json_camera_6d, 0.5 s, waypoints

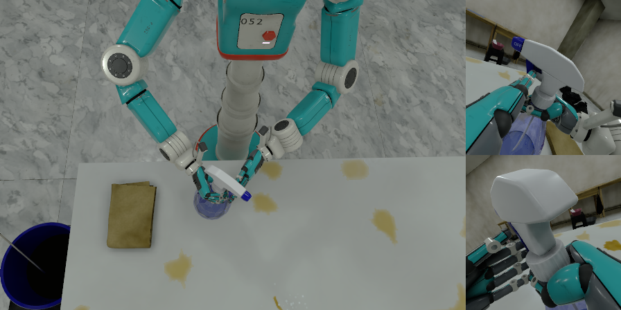R -6 84 760, 94 24 25, -13 92 -37, 0, tips 11 24 78, 13 28 81, 3 23 75, -8 34 78, -18 48 71. L -20 31 750, -99 2 10, 1 -96 28, 22, tips 36 -69 49, 17 -98 59, 3 -102 66, -11 -96 64, -26 -81 56. Camera 964, 6 -35 -93
{"right": {"position": [-0.006, 0.084, 0.760], "rotation": [0.312, -0.314, -0.897, -0.134, 0.920, -0.369], "gripper": 0.000, "thumb": [0.011, 0.024, 0.078], "index": [0.013, 0.028, 0.081], "middle": [0.003, 0.023, 0.075], "ring": [-0.008, 0.034, 0.078], "little": [-0.018, 0.048, 0.071]}, "left": {"position": [-0.020, 0.031, 0.750], "rotation": [-0.105, -0.284, -0.953, 0.010, -0.959, 0.285], "gripper": 0.022, "thumb": [0.036, -0.069, 0.049], "index": [0.017, -0.098, 0.059], "middle": [0.003, -0.102, 0.066], "ring": [-0.011, -0.096, 0.064], "little": [-0.026, -0.081, 0.056]}}

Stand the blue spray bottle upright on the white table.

{"right": {"position": [0.014, 0.094, 0.773], "rotation": [0.273, -0.304, -0.913, -0.225, 0.902, -0.368], "gripper": 0.000, "thumb": [0.014, 0.055, 0.058], "index": [0.010, 0.010, 0.068], "middle": [0.004, 0.018, 0.071], "ring": [-0.007, 0.031, 0.077], "little": [-0.019, 0.043, 0.071]}, "left": {"position": [0.034, 0.028, 0.759], "rotation": [-0.106, -0.285, -0.953, 0.019, -0.959, 0.284], "gripper": 0.014, "thumb": [0.036, -0.069, 0.049], "index": [0.019, -0.089, 0.070], "middle": [0.003, -0.098, 0.070], "ring": [-0.011, -0.096, 0.064], "little": [-0.026, -0.081, 0.055]}}
